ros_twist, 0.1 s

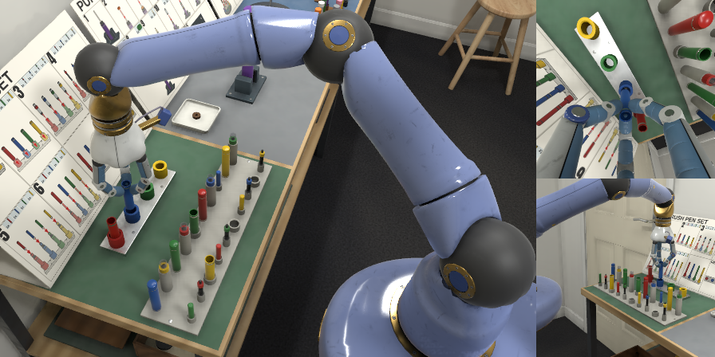R 624 -65 105, 0 0 -100, -50 86 0, 11, tips 0 -13 146, 12 6 146, -12 7 146. Base. Camera 257 420 801, 15 -64 -75, -95 -31 7

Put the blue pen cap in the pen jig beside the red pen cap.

twist: {linear: {x: -0.005, y: -0.003, z: -0.026}, angular: {x: 0.00, y: 0.00, z: 0.00}}
gripper: {position: 0.000}
thumb: {thumb_x: 0.000, thumb_y: 0.000, thumb_z: 0.000}
index: {index_x: 0.000, index_y: 0.000, index_z: 0.000}
middle: {middle_x: 0.000, middle_y: 0.000, middle_z: 0.000}
cmd_vel: {linear: {x: 0.000, y: 0.000}, angular: {z: 0.00}}
